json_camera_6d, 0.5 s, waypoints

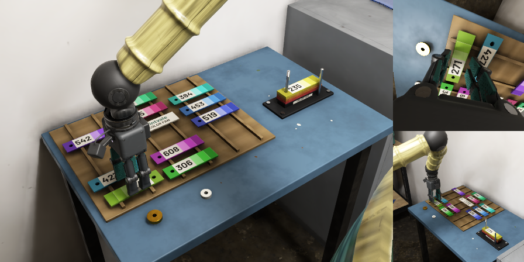R -136 96 937, 3 77 63, -58 -50 64, 43. Base. Camera 1500, -3 -77 -64
{"arm": {"position": [-0.136, 0.096, 0.937], "rotation": [-0.816, 0.387, -0.429, -0.577, -0.502, 0.644], "gripper": 0.043}, "base": [0.000, 0.000, 0.000]}

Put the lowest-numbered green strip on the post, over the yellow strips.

{"arm": {"position": [-0.136, 0.110, 0.949], "rotation": [-0.816, 0.387, -0.429, -0.577, -0.502, 0.645], "gripper": 0.043}, "base": [0.000, 0.000, 0.000]}
